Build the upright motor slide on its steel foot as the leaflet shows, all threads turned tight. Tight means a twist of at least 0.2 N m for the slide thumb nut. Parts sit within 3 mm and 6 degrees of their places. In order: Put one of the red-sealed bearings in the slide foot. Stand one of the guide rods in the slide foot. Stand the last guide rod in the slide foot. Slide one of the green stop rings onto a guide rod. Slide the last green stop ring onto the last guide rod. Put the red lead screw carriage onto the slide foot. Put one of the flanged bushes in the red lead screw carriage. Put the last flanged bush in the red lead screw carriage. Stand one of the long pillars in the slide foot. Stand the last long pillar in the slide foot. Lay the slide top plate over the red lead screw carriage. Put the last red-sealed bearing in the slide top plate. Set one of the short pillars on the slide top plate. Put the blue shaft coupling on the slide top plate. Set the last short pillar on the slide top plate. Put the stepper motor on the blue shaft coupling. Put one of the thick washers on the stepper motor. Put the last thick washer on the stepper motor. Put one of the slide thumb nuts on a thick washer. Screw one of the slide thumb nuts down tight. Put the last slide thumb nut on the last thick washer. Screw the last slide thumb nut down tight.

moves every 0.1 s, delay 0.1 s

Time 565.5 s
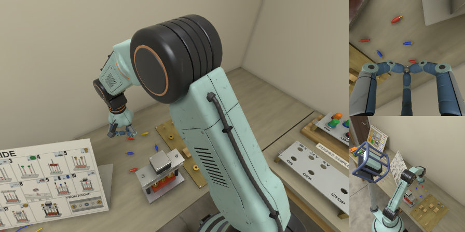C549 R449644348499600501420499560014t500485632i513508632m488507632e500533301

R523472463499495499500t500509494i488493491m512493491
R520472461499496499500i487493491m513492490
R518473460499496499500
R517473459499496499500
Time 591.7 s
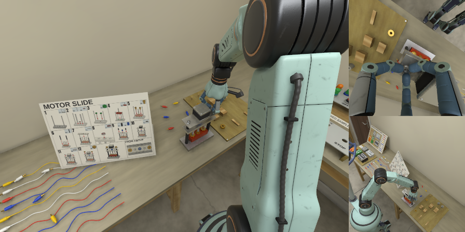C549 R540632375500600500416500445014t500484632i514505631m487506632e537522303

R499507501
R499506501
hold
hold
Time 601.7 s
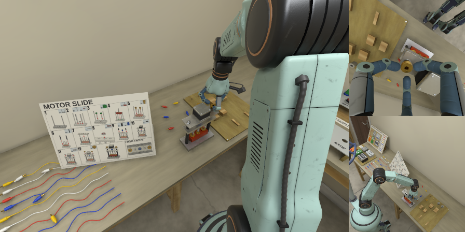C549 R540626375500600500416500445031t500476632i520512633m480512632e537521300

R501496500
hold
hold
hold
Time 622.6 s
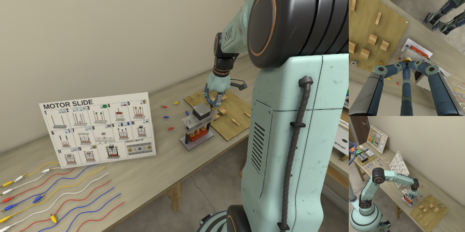C549 R540624376500600500423500436006t500488646i511505646m492504646e537520299

R500501500500449500500
R500507500501468500500
R500513500500492500500
R500510500500521500500
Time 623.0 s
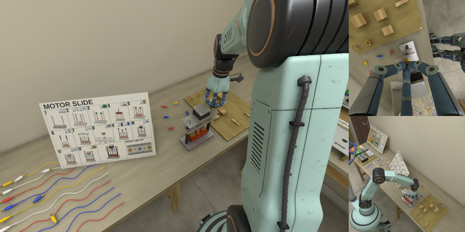C549 R540625376500600500472500404006t500488646i510505646m492503646e537520300

R500510500500544500500
R500510501500555500500
R500510501500557500500
R500510500500557500500t500501500
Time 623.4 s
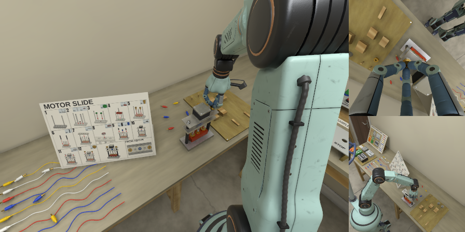C548 R540625376500600501421500439006t500488647i511505645m492503645e537520300

R500510500500557500500t500502500
R500510500499557500500
R500509500499556500500
R500510500499557500500
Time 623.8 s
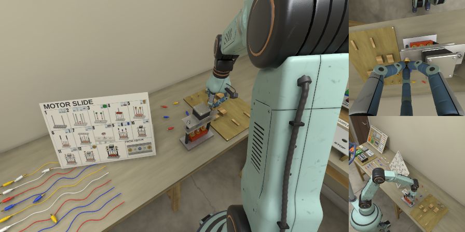C548 R540625376500600500402500518006t500488647i511505645m492503645e537520300

R499510500500557500500
R499509500500556499500
R499509500499556500500t500500499
R499509500500557500500
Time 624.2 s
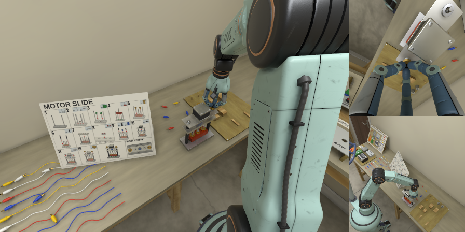C548 R540625376500600501446500584006t500488647i510505645m491503645e537520300

R499509500500558500500
R499509500500556500500t500502500
R500509500499557500500
R499509500499556500500t500503501
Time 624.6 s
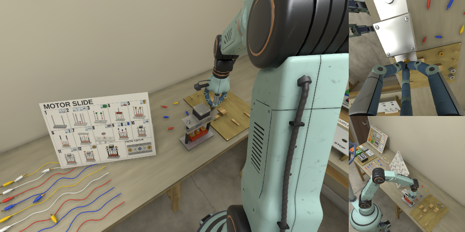C548 R540625376500600501527499596006t500488646i510504645m491503645e537520300

R499509500499556500500
R500509501500556500500
R500509501500557499500t500499499
R500509501500557499500t500498498
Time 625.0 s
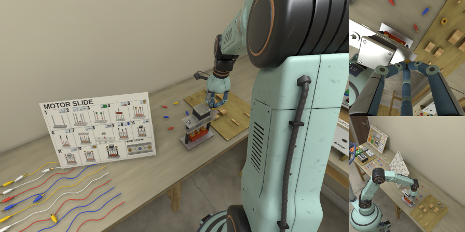C548 R540625376500600500589500545005t500489647i510505646m491504646e537520300

R500509501500557500500t500497498
R500509500500557500500
R499509500500556500500t500500501
R499508500500556500500t500501501
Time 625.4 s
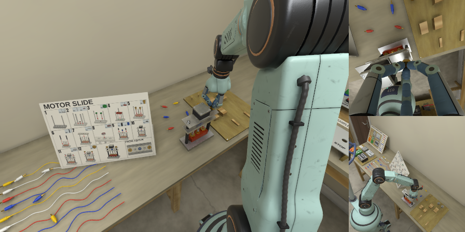C548 R541626376500600501593500463006t500486645i510503645m492503645e537520300

R499508501500556500500
R499508501499557500500t500502501
R499508501499553500500t500503501
R500508500500533500500t500504501
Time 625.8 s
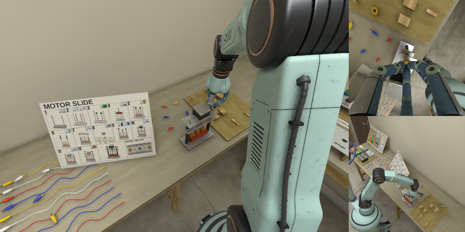C548 R540625376500600500536500407005t500488647i510504645m492504645e537520300

R500509500500513500500
R500509499t500501500
Rt500499500
R500508499
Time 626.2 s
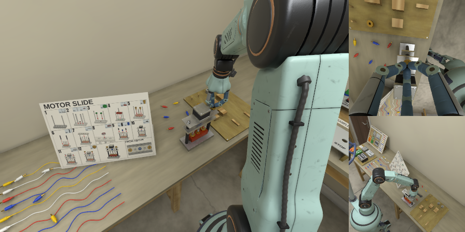C549 R540625376500600501518501402004t500490647i510505646m492504645e537520300

R500502499
R500497499499497500500
R500496500499478500500t500499499
R500497500500457500500
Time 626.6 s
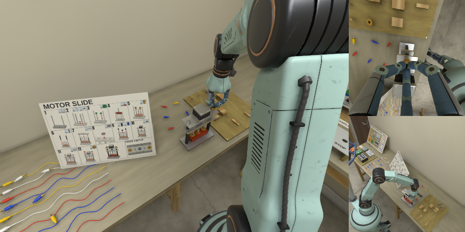C549 R540624375500600500524500403005t500489647i511505646m492504646e537520299

R500499500500448501500
R500500500499446501500
R500501500499445500500
R500501500500444500500
